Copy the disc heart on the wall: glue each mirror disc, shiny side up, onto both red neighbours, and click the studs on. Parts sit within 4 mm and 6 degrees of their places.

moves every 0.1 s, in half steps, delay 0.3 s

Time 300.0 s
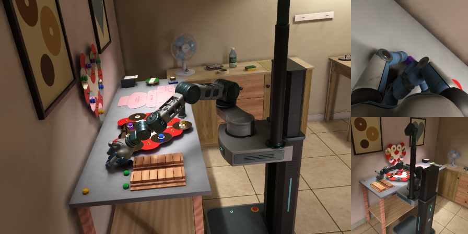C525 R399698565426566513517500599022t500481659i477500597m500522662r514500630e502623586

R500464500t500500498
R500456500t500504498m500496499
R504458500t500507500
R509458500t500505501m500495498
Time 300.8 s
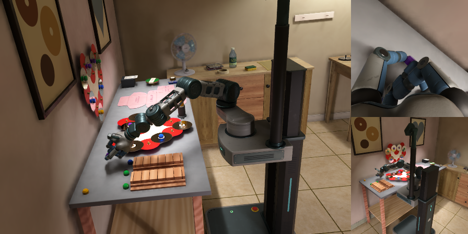C525 R400689565427567513517500599022t500479657i477500597m500520662r514500630e505617587

R573500496492444515500e544432565
R575502495491442513500e528442569
R574502498491444513500
R572500499491444513500
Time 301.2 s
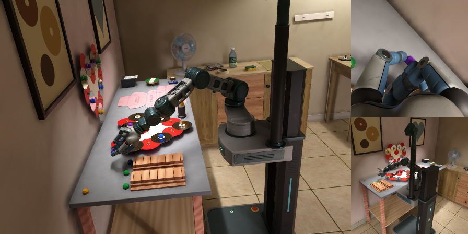C525 R410683565421561490490503599022t500480659i477500597m500521662r514500630e517607597

R572498499492444515500
R571498500492442515500
R568500499491442513500
R565498498491444513500
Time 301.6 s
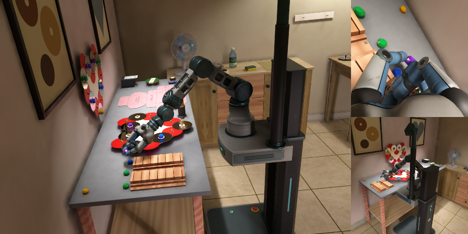C525 R426683563427552456451505587022t500481659i477500597m500521662r514500630e521599610

R554500497493454512500e484546545
R539506499494466510500e487542533
R523514498496478506500
R509520500
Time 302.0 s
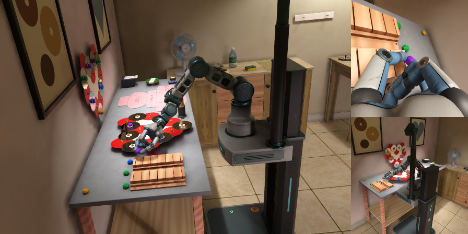C525 R441683561445542428421503561022t500481659i477500597m500521662r514500630e518604624

R502520499
R502522499
R500522500
R500522500
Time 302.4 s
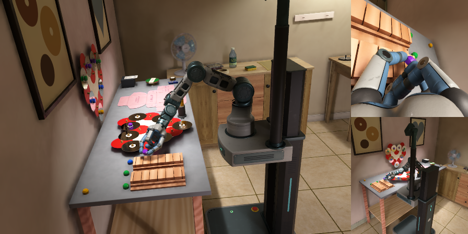C525 R447684561456537418412500547022t500481659i477500597m500521662r514500630e516611628

R500514500
hold
hold
R500502500
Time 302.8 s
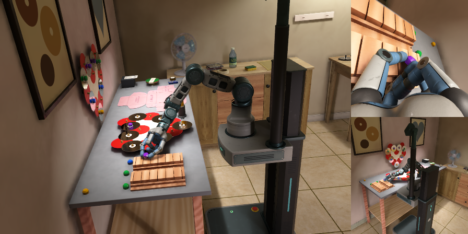C525 R447690561456537418412500547022t500481659i477500597m500521662r514500630e514614628

hold
hold
R500500500
hold
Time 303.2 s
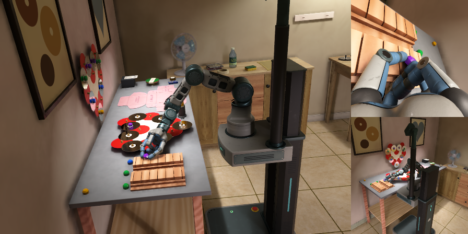C525 R447691561456537418412500547022t500481659i477500597m500521662r514500630e514615628

hold
Rt500495499m500504500
hold
Rt500495499
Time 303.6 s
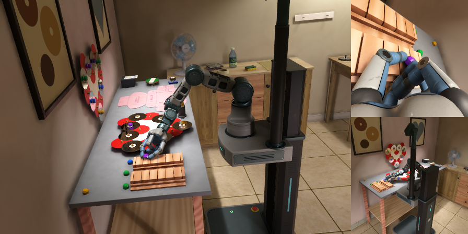C525 R447691561456537418412500547022t500481659i477500597m500521662r514500630e513615628

Rt500495499m500504500
Rt500495499m500504500
Rt500493500
Rt500494500m500504500
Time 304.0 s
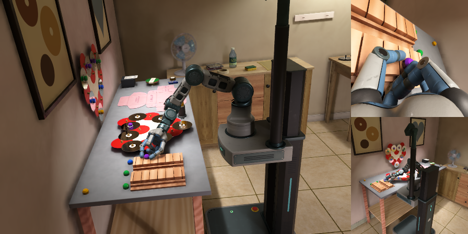C525 R447691561456537418412500547031t500475658i477500597m500525662r514500630e513615628

Rm500504499
hold
Rm500504499
hold
